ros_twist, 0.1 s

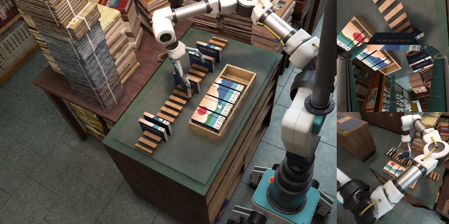R 589 -128 245, -16 -24 -96, 44 -88 15, 153, tips 0 -87 200, 75 46 200, -64 37 203. Base. Camera -18 717 1397, 40 -42 -81, -84 -52 -15

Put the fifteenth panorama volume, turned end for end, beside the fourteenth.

twist: {linear: {x: -0.162, y: -0.051, z: 0.000}, angular: {x: 0.02, y: -0.02, z: -1.78}}
gripper: {position: 0.138}
thumb: {thumb_x: 0.000, thumb_y: 0.000, thumb_z: 0.000}
index: {index_x: 0.002, index_y: -0.014, index_z: 0.005}
middle: {middle_x: 0.000, middle_y: 0.000, middle_z: 0.000}
cmd_vel: {linear: {x: 0.000, y: 0.000}, angular: {z: 0.00}}
